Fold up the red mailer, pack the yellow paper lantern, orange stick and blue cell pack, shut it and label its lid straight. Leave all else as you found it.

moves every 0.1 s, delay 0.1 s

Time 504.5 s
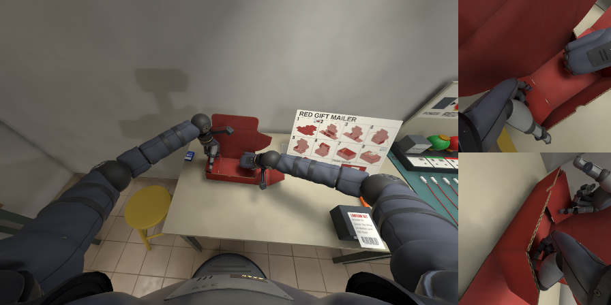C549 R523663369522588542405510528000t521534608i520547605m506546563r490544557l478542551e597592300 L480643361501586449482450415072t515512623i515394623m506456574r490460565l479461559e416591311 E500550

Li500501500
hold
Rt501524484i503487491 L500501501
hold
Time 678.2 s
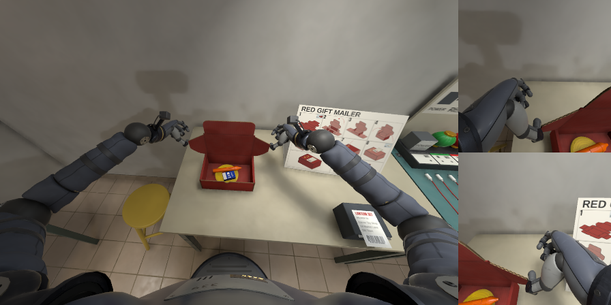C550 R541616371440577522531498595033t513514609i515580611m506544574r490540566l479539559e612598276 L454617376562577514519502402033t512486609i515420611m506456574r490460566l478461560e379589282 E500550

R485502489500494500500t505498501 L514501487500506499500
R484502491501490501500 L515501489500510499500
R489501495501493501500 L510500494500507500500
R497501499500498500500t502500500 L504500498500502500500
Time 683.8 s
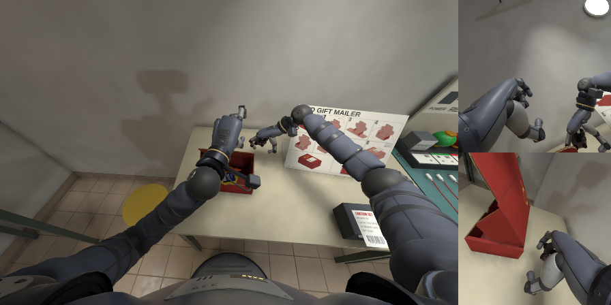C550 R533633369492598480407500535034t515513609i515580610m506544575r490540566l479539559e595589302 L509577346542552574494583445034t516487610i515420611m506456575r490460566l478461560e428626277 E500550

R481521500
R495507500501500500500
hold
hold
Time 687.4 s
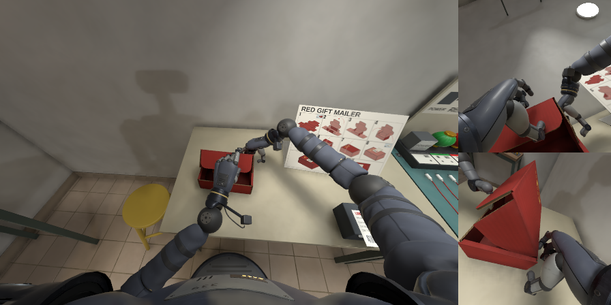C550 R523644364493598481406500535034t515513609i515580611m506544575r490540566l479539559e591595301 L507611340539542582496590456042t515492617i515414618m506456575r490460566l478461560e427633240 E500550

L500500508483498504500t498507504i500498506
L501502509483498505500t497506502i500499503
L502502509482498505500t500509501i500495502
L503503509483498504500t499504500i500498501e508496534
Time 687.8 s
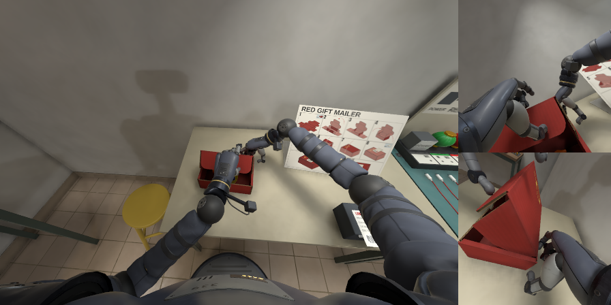C550 R523644364493598481406500535034t515513609i515580611m506544575r490540566l479539559e592595301 L507611343534561571494577437049t515497622i515410624m506456575r490460566l478461560e428633251 E500550

L502506508483498504500t503505500i500496501e504493537
Ri500500499 L501508507483499504500t501502500e503491537
L501509506483499504500t502501500e503489535
L502510505483499505500t504499501e504487533
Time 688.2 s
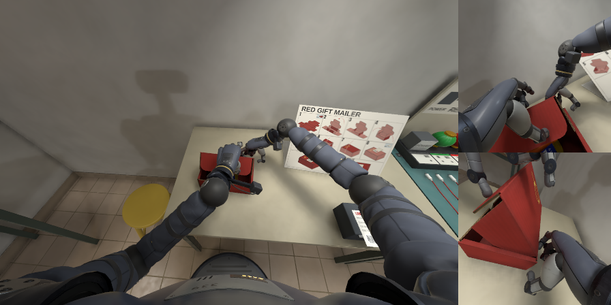C550 R523644364493598481406500535034t515513609i515580611m506544575r490540566l479539559e592595301 L507614346527582550491554417059t515505622i515406626m506456575r490460566l478461560e431630267 E500550

L502511504483499505500t503498501e503486531
L501513504483499504500t502497501e502487528
Ri500499500 L501515504483499503500t501498500e501487526
L501515504483499503500e501486524
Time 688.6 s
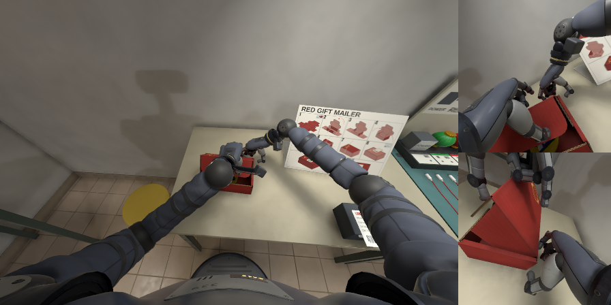C550 R523644364493598481406500535035t515513609i515580610m506544575r490540566l479539559e592595301 L507619346520594527489530405058t517504623i515406626m506456575r490460566l478461560e432624281 E500550

L500515503486499503500t500497501e502491515
L500515501490499501500t500496501
L500514500495500500500
Ri500500501 L500512499
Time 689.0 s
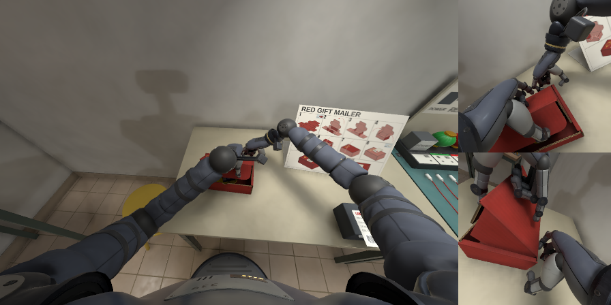C550 R523644364493598481406500535034t515513609i515580610m506544575r490540566l479539559e592595301 L507626346516598506489508401058t517504623i515406626m506456575r490460566l478461560e433620288 E500550

L500512499503499500500t500496500
L500512498507499499500t500496500
L499511496510500499500
L499511496511500499500t500496501
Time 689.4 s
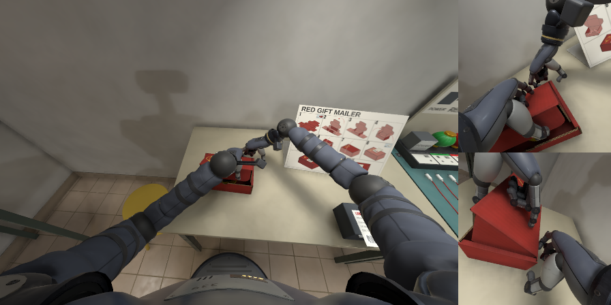C550 R523644364493598481406500535034t515513609i515580611m506544575r490540566l479539559e592595301 L507630345517598508489510401055t516501623i515406626m506456574r490460566l478461560e432622285 E500550

L500507497508500499500t500496501
L500503499t500495501
hold
hold
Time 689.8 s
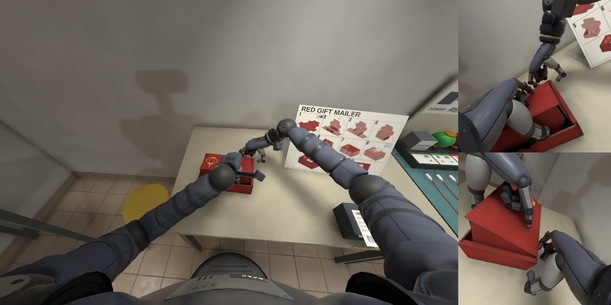C550 R523644364493598481406500535034t515513609i515580611m506544575r490540566l479539559e592595301 L507633344517597518489520403056t517501624i515406626m506456574r490460566l478461560e429624280 E500550

Ri500500499 L498500500497501500500t499497501i500497500
L497500498493503500500t499498501i500496500
L498500497491502501500t499500501i500495500m500501500
L498501497491500501500t499499501
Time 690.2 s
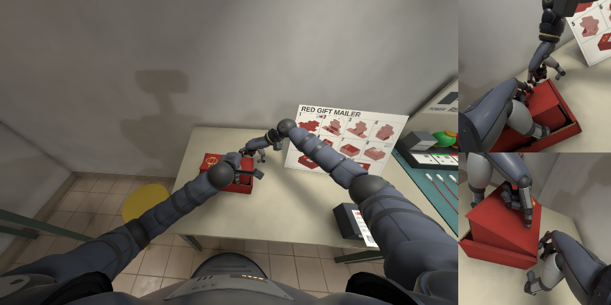C550 R523644364493598481406500535035t515513609i515580610m506544575r490540566l479539559e591595301 L507633343518598513487515402058t517503624i515402626m506456575r490460566l478461560e428623281 E500550

L499502496491500501500t499502500i501496499
L499504496491500501500t499505499i500497499
L499506496490500502500t499507499i500498499e502495509
L499507497490500502500t500506499e500493512
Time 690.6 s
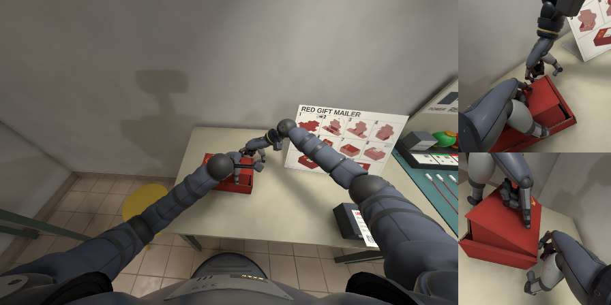C550 R523644364493598481406500535035t515513609i515581610m506544575r490540566l479539559e592595301 L506632342516599500486502401064t516504625i515394624m506457574r490460566l478461560e431622284 E500550

L499508499490500502500i500503501e500493512
Ri500499501 L500509500489500502500t500501500i500505502m500499500e501493511
L500508500e499494508
L500506500i500505502e496496505
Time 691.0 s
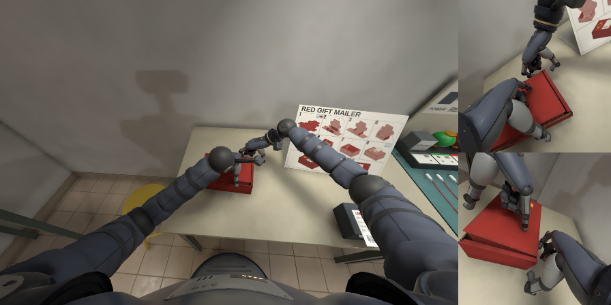C550 R523644364493598481406500535035t515513609i515580610m506544575r490540566l479539559e592595301 L506634340514598489486491401070t515510624i516392623m506457574r490460566l478461560e431619289 E500550

L499506499i500505501e496498502
Li500505502
L500504499498500500500i499506502
hold
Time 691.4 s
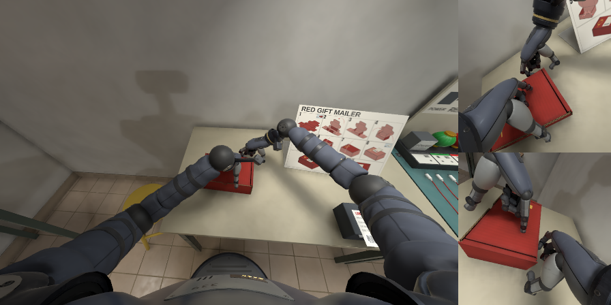C550 R523644364493598481406500535034t515513609i515580611m506544575r490540566l479539559e592595301 L506635341514598486486488402070t515510624i516393623m506456574r490460566l478461560e429618290 E500550

R502498501i500500499 L500501500t500499500i499508502
R510486507500502500500 L498487500499501501500i499508502e494489513
R519473511500503500500 L494474502500504501500t500495501i500506502e489482520
R526469505500502500500 L485474506501510500500i500503501e482483514
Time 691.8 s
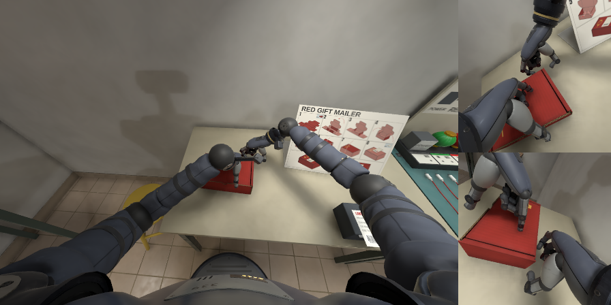C550 R525641365493598481407500536034t515513609i515580610m506544575r490540566l479539559e593594301 L506633340513598485485487402066t515509624i515400625m506456574r490460566l478461560e428616293 E500550

R530471496 L477483509502515500500t500492502i500507502m500500498r500500499l501500499e474487506
R530474492 L474488510504517501500t500495500i500502500m500501500r500500501l501500500
R528477492 L474490510504517501500t500493500i500505499r500500501
R523480493500502501500 L474491510504517500500t500493497i500504498m500500501r500500501
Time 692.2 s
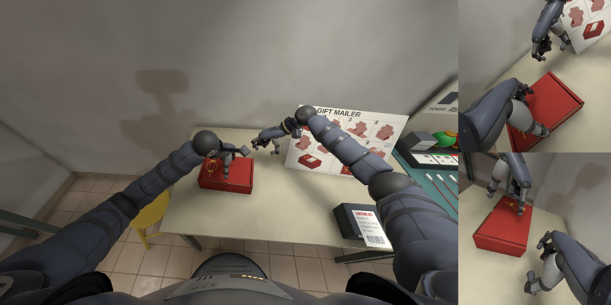C550 R538628365492598481407500537034t515513609i515580610m506544575r490540566l479539559e601588298 L497624344509599486466490406056t515502625i515406627m506456573r490460566l479461559e418609297 E500550

R517484493500504501500 L474491511504517500500t500496498
R514487491501506502500 L474492510504517501500t500496496i500507489r500500499
R514487489502509503500 L474492510504517501500t500494492i500507489
R514487488502512504500e524493475 L474491510503517501500t501490486i501508487
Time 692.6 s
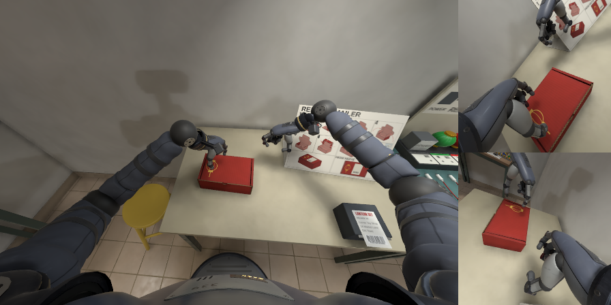C550 R546621361489598483410498543034t515513609i515580610m506544575r490540566l479539559e609585292 L485620349505599491443495418046t515495623i515412624m506456574r490460566l479461560e406604295 E500550

R513488487503514505500 L475491510503517501500t500493496i500502501m500500499l500500499
R512488486504515506500 L474492510504518501500t499500497i500502496m500501500l499500500
R510489485504516506500 L474492510504518501500t500494494i501508494m500500501l500499500
R508490486504516505500 L473491510504517501500t501492492i501509492m500500501l500500501
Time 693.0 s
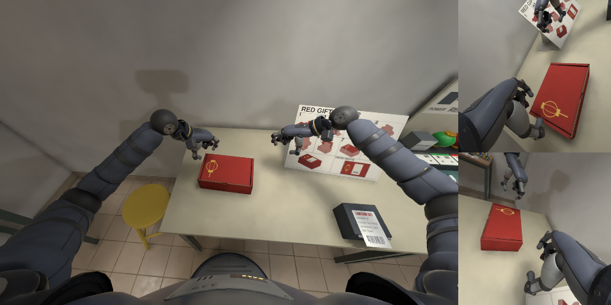C550 R551615356480597491421489560034t515513609i515580610m506544575r490540566l479539559e620582280 L473617353501600495423498436033t515486615i515419616m506457574r490460566l479461559e397598294 E500550

R507492487503515505500 L475493509504516501500t501491494i501508497l501500500
R507492488503514505500 L485495506502510500500t501497499i501501499
R507492488503514505500 Lt500502500i501505499m500500499l500500499
R507492488503514505500 Lt500502500i500502500l500501500
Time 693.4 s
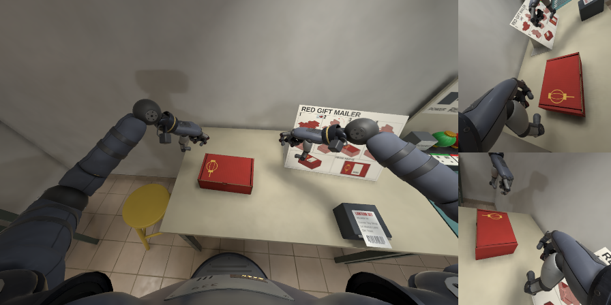C550 R555611351471596502438480576034t515513609i515580610m506544575r490540566l479539559e628576266 L464613357500600500411500454020t516478607i517429608m506457575r490460566l479461560e392594294 E500550

R507493487503514505500 Lt501498499l500500501
R507492488504514505500 Lt501496499l500500501
R505492489503513504500 Lt500498499i500501499l500499500
R502495493501507503500 Lt500496499i501504498m500500498r500500498l500499498
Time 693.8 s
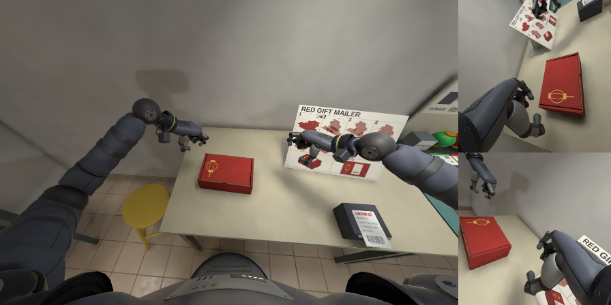C550 R557608346467593513455473585034t515513609i515580610m506544575r490540566l479539559e633567255 L464613357500600500411500455020t517479607i517431608m506457574r490460566l479461560e392594294 E500550

R501499498 Lt500499500i500499500m500500501r500500501l501500500
L500501501m500500501r500500501
R500501500500500500500 Li499498501
hold
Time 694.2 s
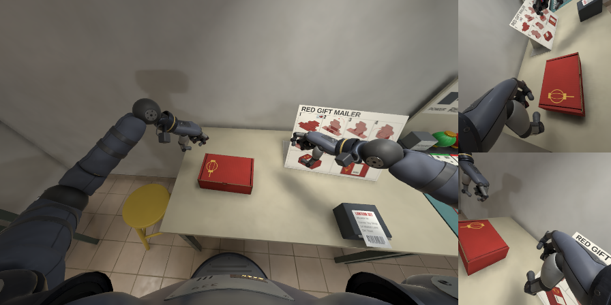C550 R558606344465592518464469588034t515513609i515580610m506544575r490540566l479539559e634563252 L464613357500600500411500455017t517475606i517431607m506457574r490460566l479461560e392594294 E500550

hold
hold
hold
Rt500500501i500501502
Rt502496507i501507509m499500511
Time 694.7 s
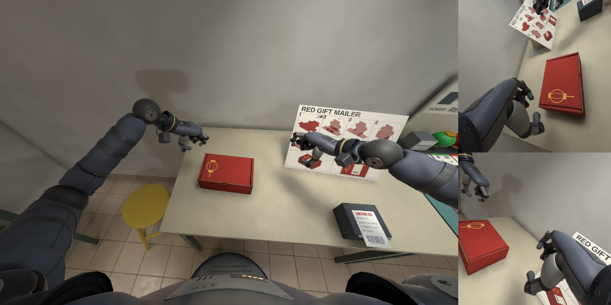C550 R558606344465592518464469588034t515513609i515580610m506544575r490540566l479539559e634563252 L464614357500600500411500455017t517476606i517431608m506457574r490460566l479461560e392594294 E500550

R500499500t503489513i504517514m498511532
Rt500480513i507522511m499541547
Rt497481507i505520503m500555538
Rt499488502i505507501m502545518
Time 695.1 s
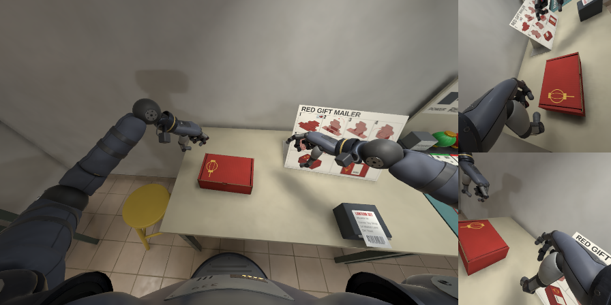C550 R558606344465592518464469588072t517497624i520602624m504566617r490540566l479539559e634563252 L464614358500600500411500455017t517476606i517431608m506457574r490460566l479461560e392594294 E500550

Rt500495499i503501500m502523502
Rt500497499i502499501m501513499
hold
hold
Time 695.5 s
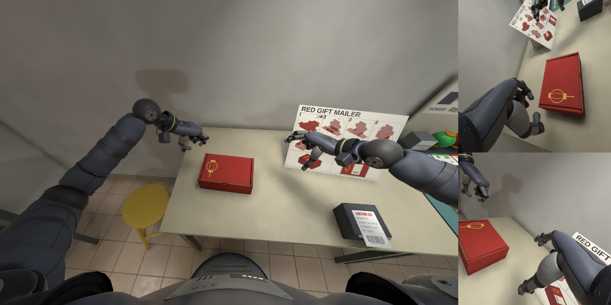C550 R558606344465592518464469588096t515489623i524606624m506603625r490540566l479539559e634563252 L464614358500600500411500455017t517476606i517431608m506457574r490460566l479461560e392594294 E500550

B497500495
B488500481
B478501463
R502498495501501500500 L502497496 B469501448
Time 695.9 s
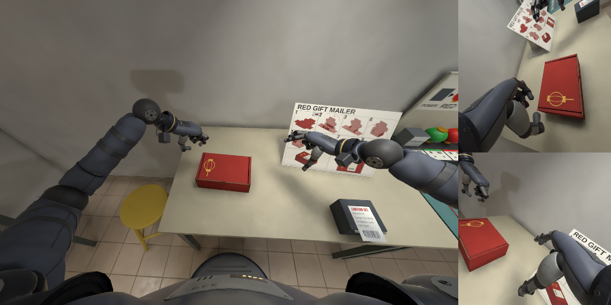C550 R558607343465592517464470588096t515488623i524606624m506606625r490540566l479539559e634563254 L464614357500600499411500455017t517476606i517431608m506457574r490460566l479461560e392594292 E500550

R503498495 B463502441
L501498498 B461502438
L500500500 B463502441
B469501451
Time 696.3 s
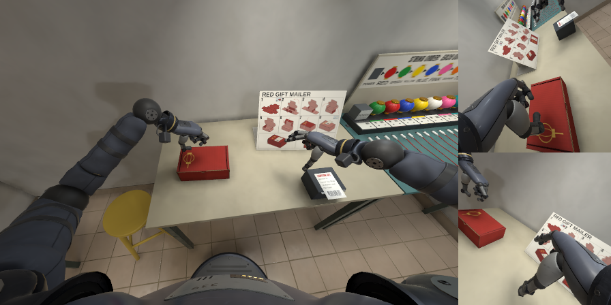C549 R558606344465592518465469588096t515488623i524606624m506606625r490540566l479539559e633563258 L464613358500600500411500455017t517476606i517431608m506457574r490460566l479461560e390594294 E500550

B478501464
L498501502 B488500481
L498502502
R498502504 L497502502
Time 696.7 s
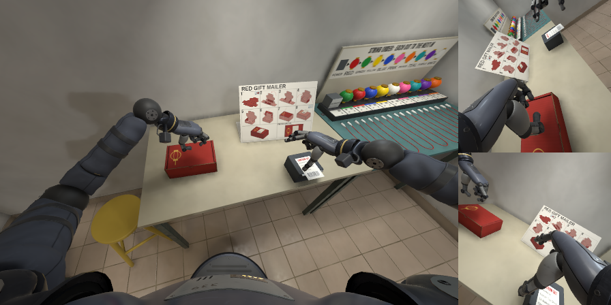C549 R558606344465592519465469588096t515488623i524606624m506606625r490540566l479539559e634563253 L464613358500600500411500455017t517476606i517431608m506457574r490460566l479461560e392594295 E500550

hold
hold
hold
hold
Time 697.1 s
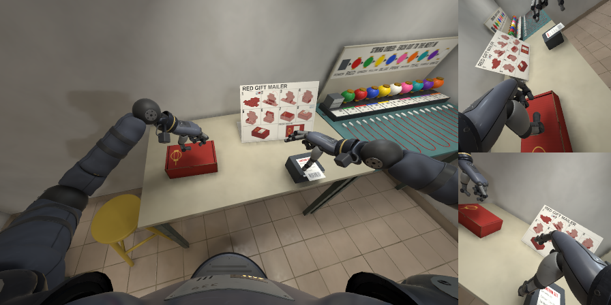C550 R558606344465592518465469588096t515488623i524606624m506606625r490540566l479539559e634563252 L464614357500600500411500455017t517476606i517431608m506457574r490460566l479461560e392594294 E500550

hold
hold
hold
hold
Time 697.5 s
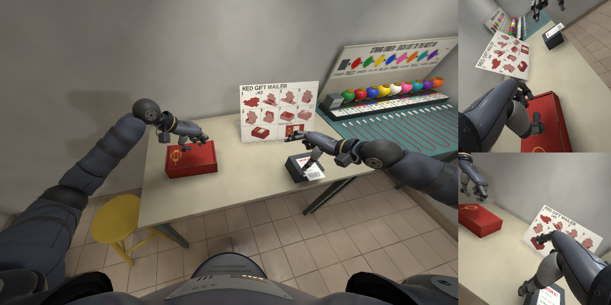C550 R558606344465592518465469588096t515488623i524606624m506606625r490540566l479539559e634563252 L464614357500600500411500455017t517476606i517431608m506457574r490460566l479461560e392594294 E500550

hold
hold
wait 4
L499500500
R499500500
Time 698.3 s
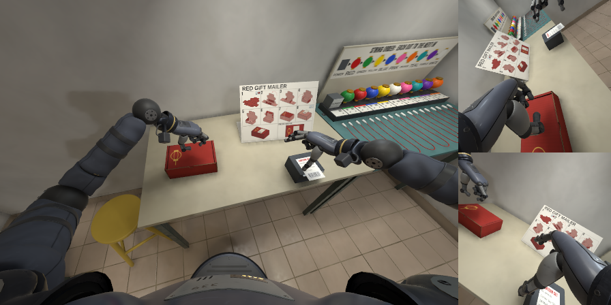C550 R558606344465592518465469588096t515488623i524606624m506606625r490540566l479539559e634563252 L464613357500600500411500455017t517476606i517431608m506457574r490460566l479461560e392594294 E500550

R499501500
R499503499501499502500
R498506498502498503500
R498508497503498504500
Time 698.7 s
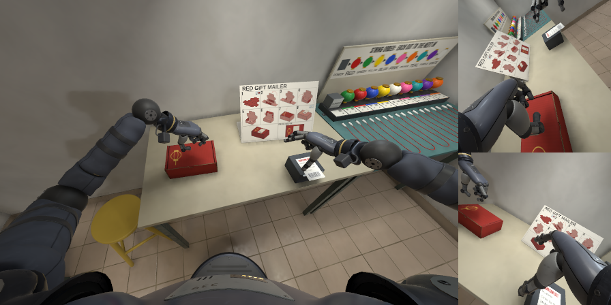C550 R558607344464591519465468588096t515488623i524606624m506606625r490540566l479539559e634564252 L463614357500600500411500455017t517476606i517431608m506457574r490460566l479461560e392594294 E500550

R498510496504498505500
R499512495505498506500 L501500500
R500512494507499507500
R502513493508500508500
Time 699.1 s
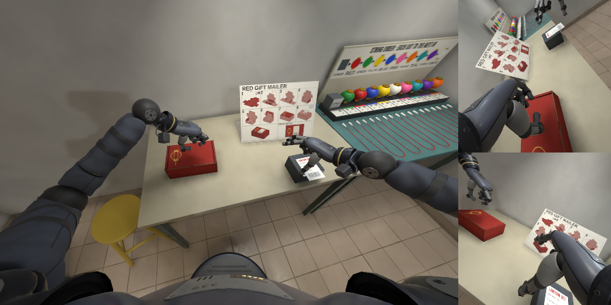C550 R557611343457587523465460585096t515488623i524606624m506606625r490540566l479539559e635563250 L464614357500600500411500455017t517476606i517431608m506457574r490460566l479461560e392594294 E500550

R505514492508501508500
R509514491509503507500
R513514490511505506500
R518513490512508505500
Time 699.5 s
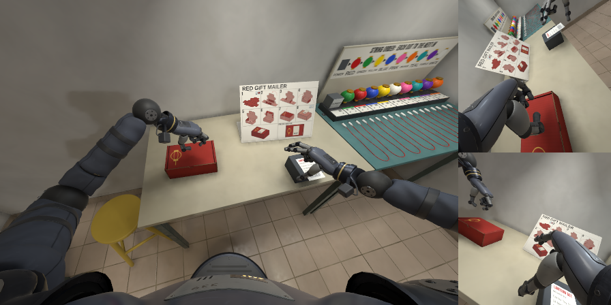C550 R559617340447578534471446579096t515488623i524606624m506606625r490540566l479539559e635561247 L464614357500600500411500455017t517476606i517431608m506457574r490460566l479461560e392594294 E500550

R522512489511509504500
R526511487511510502500
R529510485511511501500
R530509484511512499500
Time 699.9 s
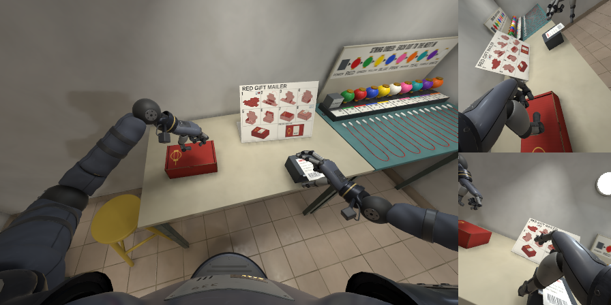C550 R568622335449567554485431571096t515488623i524606624m506606625r490540566l479539559e635558245 L464614357500600500411500455017t517476606i517431608m506457574r490460566l479461560e392594294 E500550

R531507483510512497500
R530505483509512496500
R528504483508512496500
R525503484507510495500
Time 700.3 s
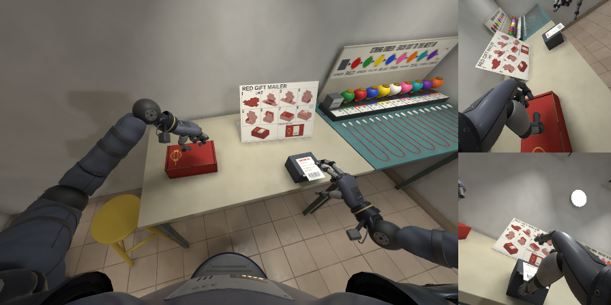C550 R583625328464559572494421561096t515488623i524606624m506606625r490540566l479539559e636555244 L464614357500600500411500455017t517476606i517431608m506457574r490460566l479461560e392594294 E500550

R522501486506508495500
R517500489504507496500
R512501492503505498500
R507500495502503499500
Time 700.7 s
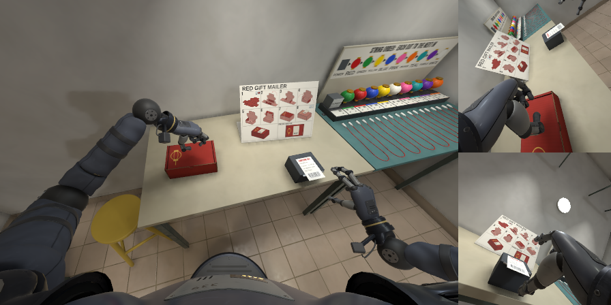C550 R593625322478554581497416555096t515488623i524606624m506606625r490540566l479539559e636553244 L464614357500600500411500455017t517476606i517431608m506457574r490460566l479461560e392594294 E500550

hold
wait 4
R499500500
hold
hold
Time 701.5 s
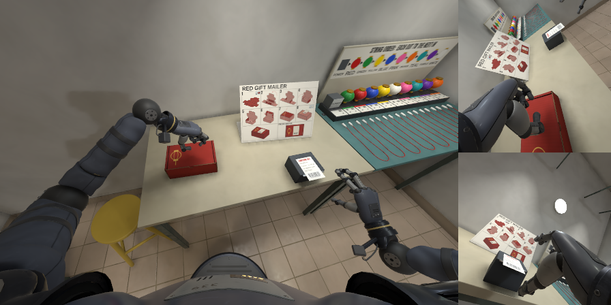C550 R595625321481553583497416554096t515488623i524606624m506606625r490540566l479539559e636553244 L464614357500600500411500455017t517476606i517431608m506457574r490460566l479461560e392594294 E500550

hold
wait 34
R497509508t500512502i500491501m500493500 L479500505500496500500
R494519515t500518502i500485501m500487500 L457500510500491500500
R493522518i500486500m500487500 L448500512500490500500
